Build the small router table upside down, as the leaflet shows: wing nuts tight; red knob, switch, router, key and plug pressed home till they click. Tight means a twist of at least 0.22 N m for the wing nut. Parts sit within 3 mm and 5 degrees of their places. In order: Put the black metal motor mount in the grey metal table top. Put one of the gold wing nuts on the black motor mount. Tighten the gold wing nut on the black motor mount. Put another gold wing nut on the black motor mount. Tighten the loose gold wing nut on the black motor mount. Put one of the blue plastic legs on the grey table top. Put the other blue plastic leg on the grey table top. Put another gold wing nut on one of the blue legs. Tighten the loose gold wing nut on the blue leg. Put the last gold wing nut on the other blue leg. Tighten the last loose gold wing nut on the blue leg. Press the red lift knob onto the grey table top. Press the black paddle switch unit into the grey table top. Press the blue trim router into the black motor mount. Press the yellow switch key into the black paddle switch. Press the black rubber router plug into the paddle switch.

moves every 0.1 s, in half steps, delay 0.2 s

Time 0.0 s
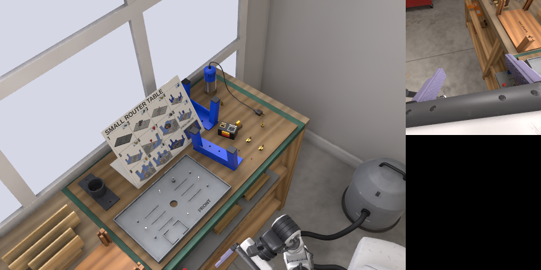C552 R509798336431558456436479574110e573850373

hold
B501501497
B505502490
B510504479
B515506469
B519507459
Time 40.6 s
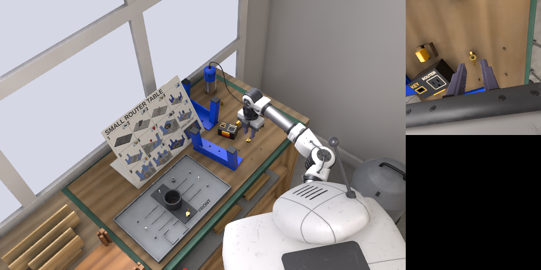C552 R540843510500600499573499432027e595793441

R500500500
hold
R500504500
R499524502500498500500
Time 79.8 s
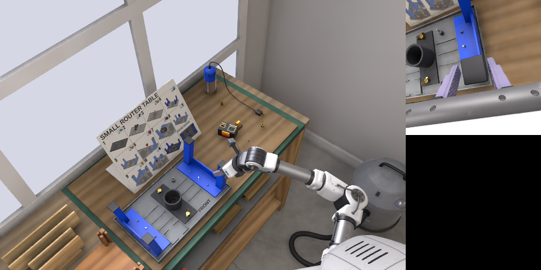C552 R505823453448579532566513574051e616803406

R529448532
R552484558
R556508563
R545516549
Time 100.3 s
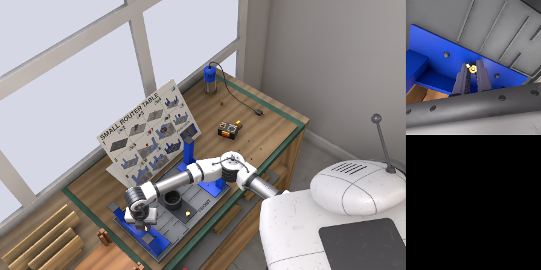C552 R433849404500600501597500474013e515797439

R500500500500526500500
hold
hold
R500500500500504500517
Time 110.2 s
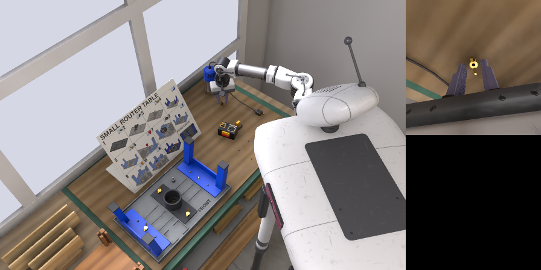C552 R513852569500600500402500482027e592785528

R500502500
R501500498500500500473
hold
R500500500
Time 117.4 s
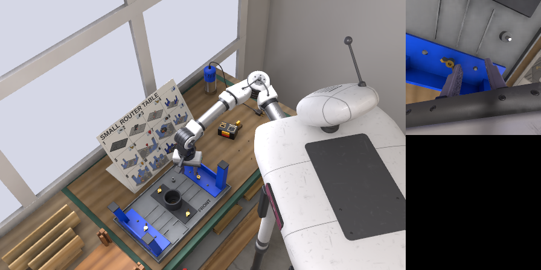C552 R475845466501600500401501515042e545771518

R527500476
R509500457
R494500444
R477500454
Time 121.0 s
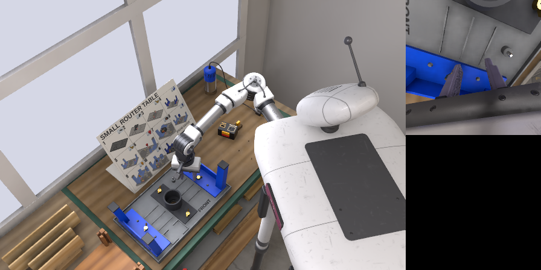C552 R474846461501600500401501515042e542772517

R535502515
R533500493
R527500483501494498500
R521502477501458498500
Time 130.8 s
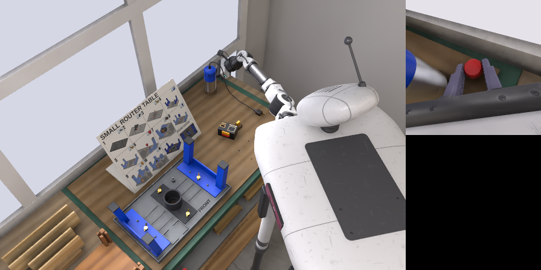C552 R493850615419558506507499600031e575813528

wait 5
R522480498
R542458498
R559446496
R564446491
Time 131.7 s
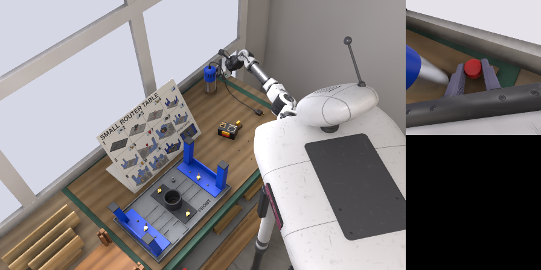C552 R496847615419558506507499600030e577813528

R577450485499502497500
R586454476
R592458464499502497500
R589460453500502496500
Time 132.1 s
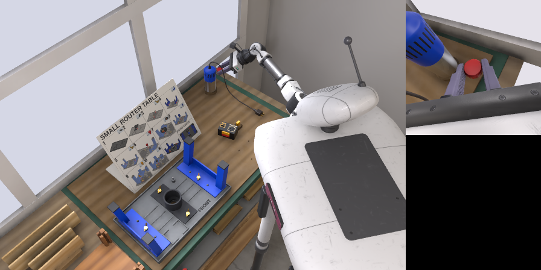C552 R511836612420559507508500600030e593811527

R584464441499504493500
R577466430499504490500
R565466422498504487500
R553464415496506486500
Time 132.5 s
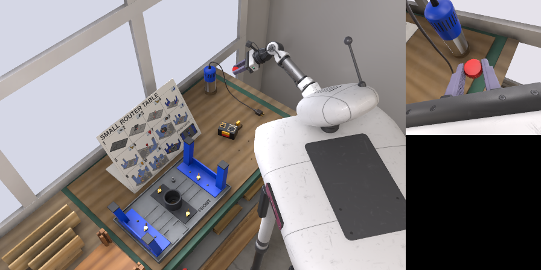C552 R531827599423563510512499599030e621811518

R527466408496508486500
R500466402498510487500
R472470405497510489500
R454472409496510491500
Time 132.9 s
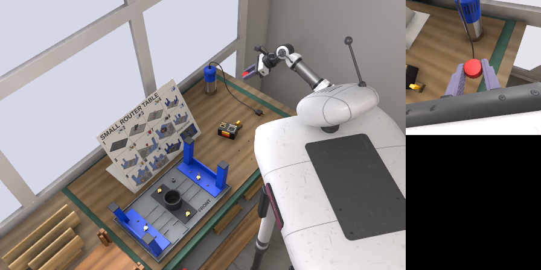C552 R538821582429570512517500599030e634808511

R444474410496510491500
R444474410498512492500
R444472410498512492500
R444472410498512492500e483444511
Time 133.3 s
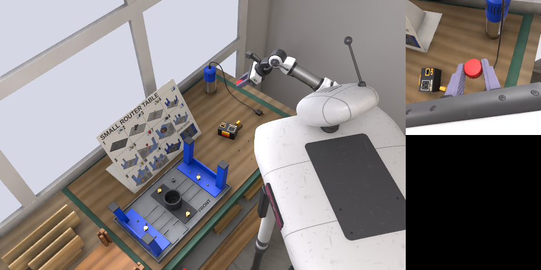C552 R529815562436575517525500597030e639799507

R444474410498512492500
R444478410497512494500
R444480410498512495500
R442482410497510496500
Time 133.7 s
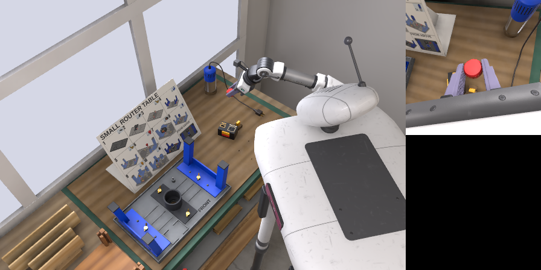C552 R517809543442579521534499594030e636786509

R439484410499510497500
R439486410498512499500
R440488409500512500500e427446522
R440490409500510500500e414474533
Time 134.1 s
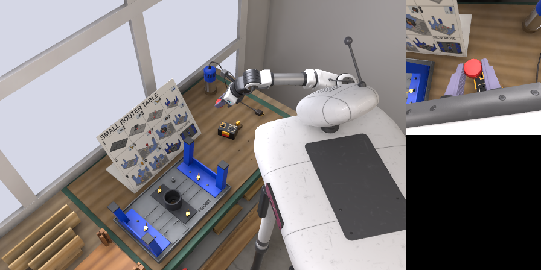C552 R503805521447581526543499590030e623768513

R439494410501510503500e398496541
R438498412501510503500e386500538
R439498410501512503500e374500532
R439498410500512504500e366492516
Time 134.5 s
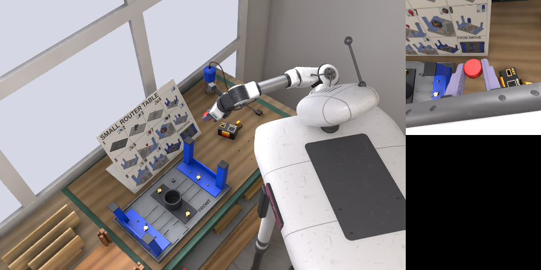C552 R492804504448580530549499587030e608765519

R439498410502510505500e363492505
R439498410503510504500e353502498
R438508412503510506500e353508486
R437522416504510509500e366494471
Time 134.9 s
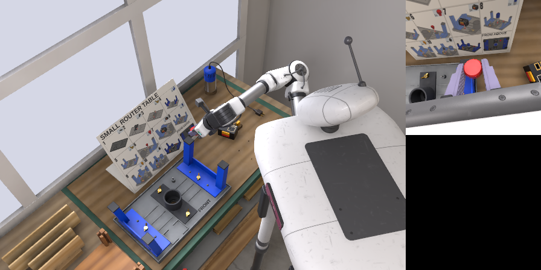C552 R477803482449578536557499582030e572764523

R437540427509508514500e383484460
R440556438513506518500e396492457
R446572453516504520500
R452580463516504520500
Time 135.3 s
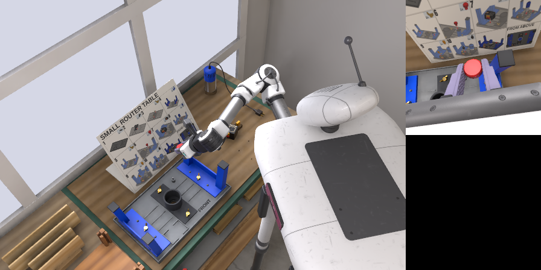C552 R464811467445570545562499578030e546762515

R466578475512504516500
R479572484506502510500
R489560494503500504500
R496552498502500501500
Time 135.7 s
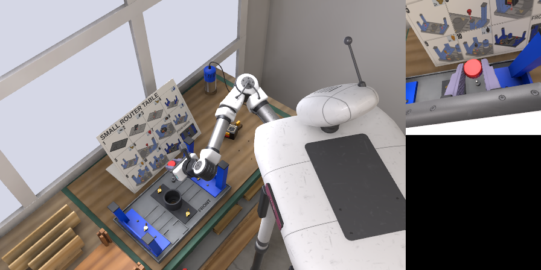C552 R456826461439560552564499577030e532765509

R500540500
R500528500
R502514501
hold
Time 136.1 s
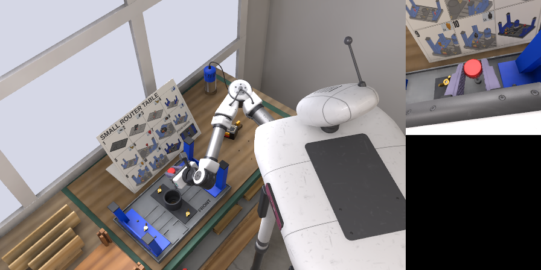C552 R456836460438558553564499577030e526772507

hold
hold
R502506496
R503514495500498500500
R500518496
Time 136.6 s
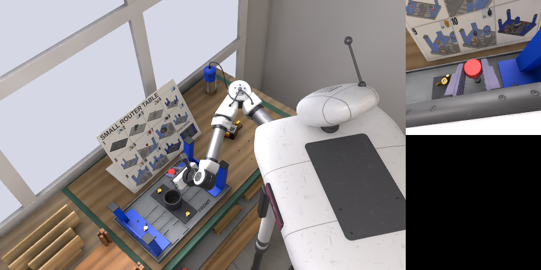C552 R456837460438559552564499577030e526773508

R499516497
hold
hold
hold
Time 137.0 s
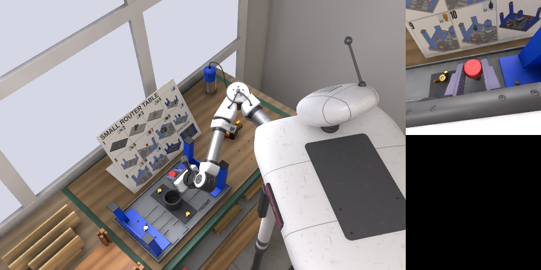C552 R456840459438559552564499577030e525775507

R500506500
R500514500
R499520502
R498522504
R498522504
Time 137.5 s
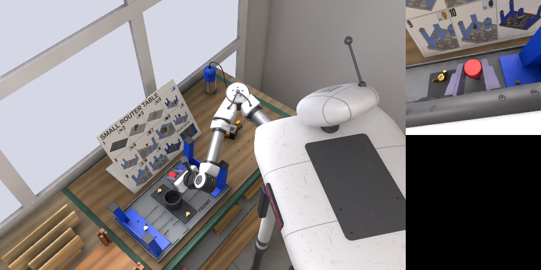C552 R456842460438559552564499577030e524776507

R495528504
R494532506
R493536508
R493538508
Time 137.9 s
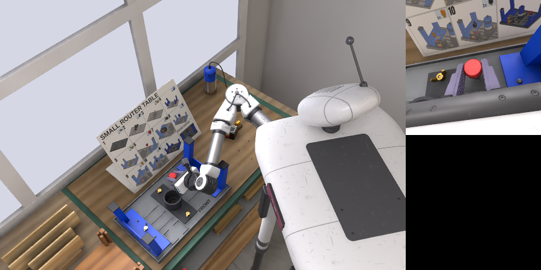C552 R456843460437557553564500577030e524777507

R493540508
hold
hold
R495528504
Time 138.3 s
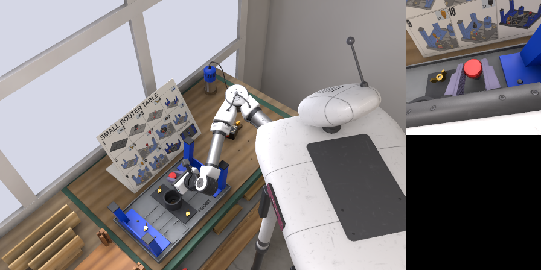C552 R456843460436555553564500577030e523777507

R498516504e505496503
R500506500
R503498499
R503496499
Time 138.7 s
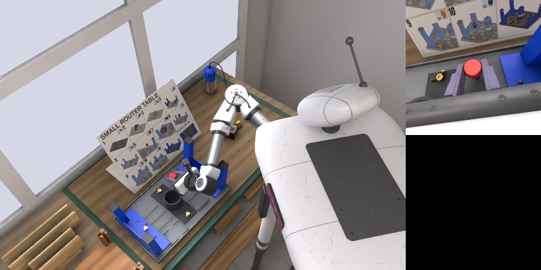C552 R456843460436556553564500577030e523777507

hold
hold
R503496499498500499518
hold
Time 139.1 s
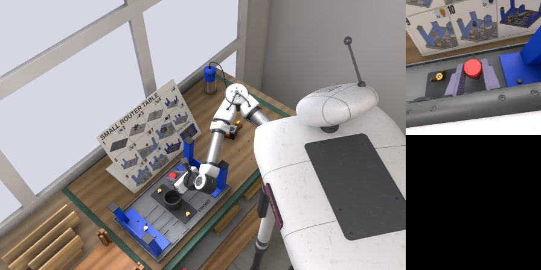C552 R456843460438558552564499577030e524776507

hold
hold
hold
hold
hold
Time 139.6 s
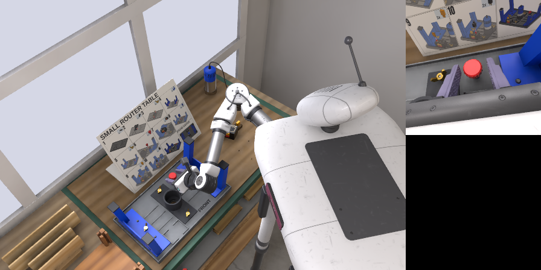C552 R456842460438559552564500577048e524776507

hold
R502472496
R506442494498500499500
R516426495484502496500
R528426499470506493540
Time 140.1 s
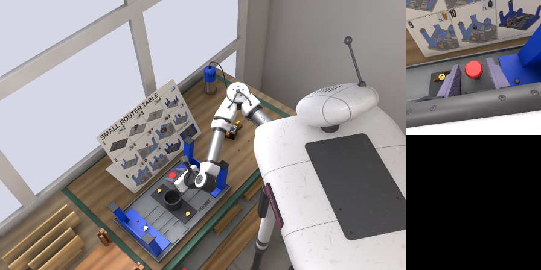C552 R457837459438559551564500577048e526773508

R543434509456508490540
R556446519449510489540
R566460533446516491540
R574470544448520495536
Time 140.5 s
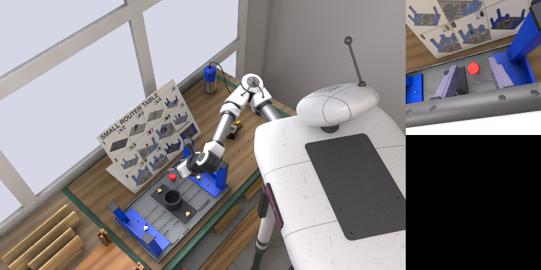C552 R465822460445576535569517571069e543773518

R578478558459528496500
R581484569472536496500
R583492574481542497500
R582496579486544497500
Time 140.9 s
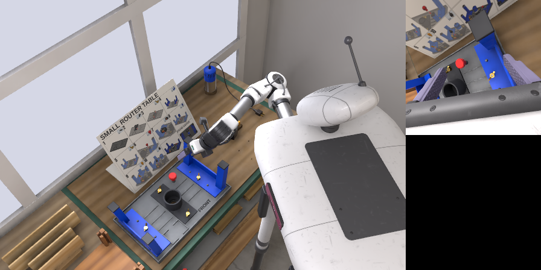C552 R480817470452585520579533551105e562780526

R582500581488546496500
R580502584492546498500
R576506587495546497500
R572512589496546495500
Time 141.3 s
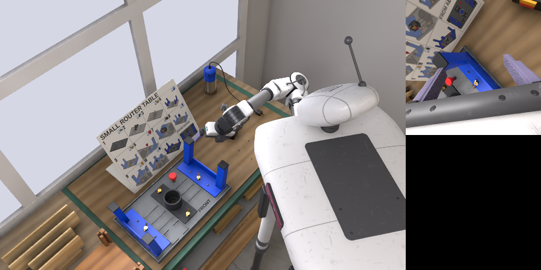C552 R497816486460588525591536519105e584784528

R567520591498546483500e571460477
R559526593500544470500e542430477
R541534588499542463500e501416482
R523544579495538463500e468434492
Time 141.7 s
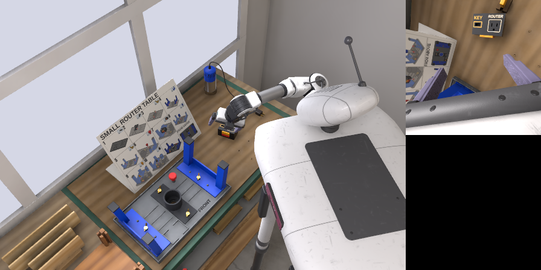C552 R514820508482592534595525483105e605779524

R511550560495530468500e448470504
R504552539497522476500
R499542518499512486500
R498528504
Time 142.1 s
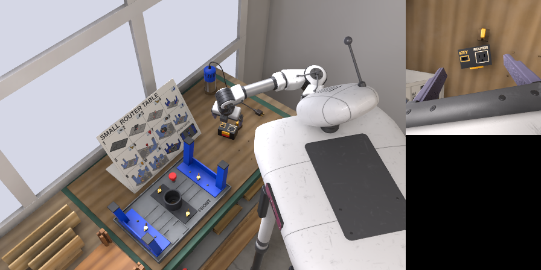C552 R517829521510594532592503462105e600771523

R498514499
R501506498
hold
hold
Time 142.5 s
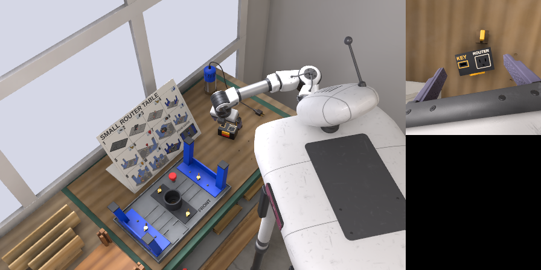C552 R517834522515594532591499459105e595772525

R501526503
R503554506
R504564509
R504558509
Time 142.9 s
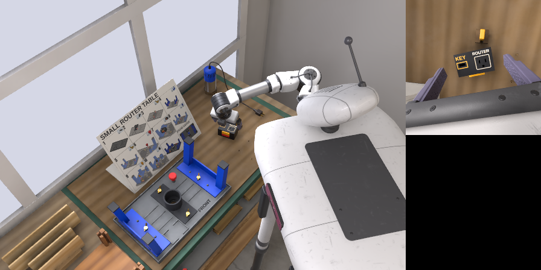C552 R517838522515594532591499459105e595773525

R503542506
R503528504
hold
R500504500
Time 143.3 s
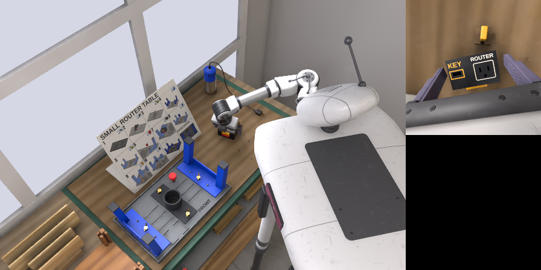C552 R518849524515594532591499459105e596779526

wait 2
R500500500500500500460
R500500500500500500460
R500500500500500500460
hold
R500500500500500500460
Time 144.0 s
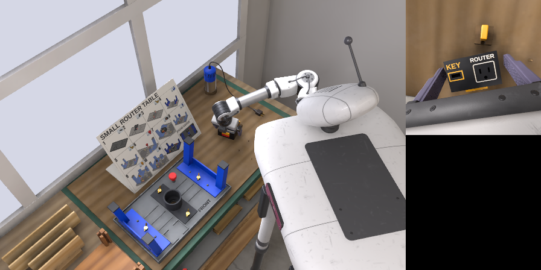C552 R518850524515594532591499459099e596780526

R500500500500500500460
R500500500500500500490
R500500500500500500490
R500500500500500500490
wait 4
R499470497499498502500
R496440491499494502500
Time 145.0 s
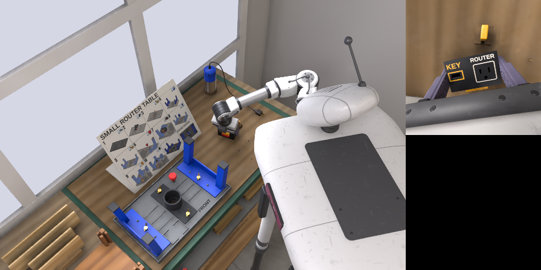C552 R518850524515594532591499459080e596780526

R487420473497488501500
R477416451496484500500
R468422433496480498500e461468497
R461436420496476500500
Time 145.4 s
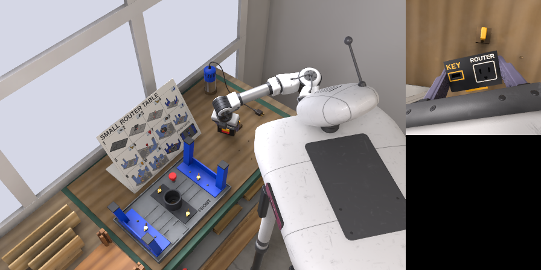C552 R517839522513594531593500463080e596775525

R456452413497474501500
R455464407497474501500
R454474405496472500500
R452482404496472500500
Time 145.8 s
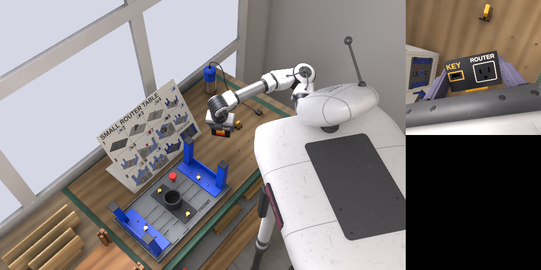C552 R508824503507595531598499482080e582767524

R453488402496470503500
R451492401496468503500e412498486
R451496401497468501500
R451500401499468502500
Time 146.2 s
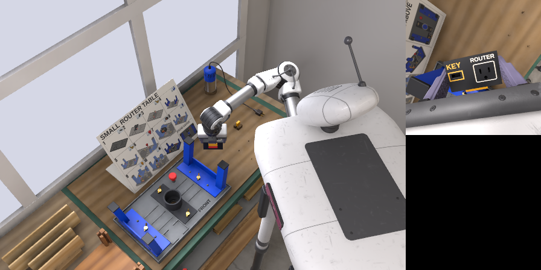C552 R499821485501596529600499500080e569764523

R451504401499468502500
R451506401499468502500
R451506401501468503500e407500454
R453506402501470503500e409504449
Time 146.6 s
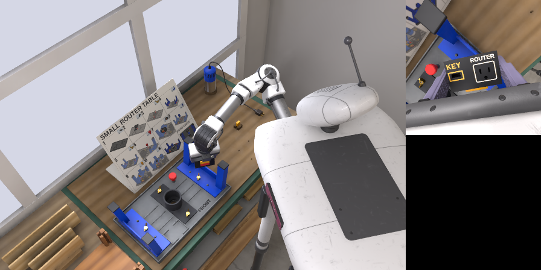C552 R487821461493596528596500527080e544762514

R454510400501470503500
R454512400501470503500
R456514401502472501500
R455518403504472502500
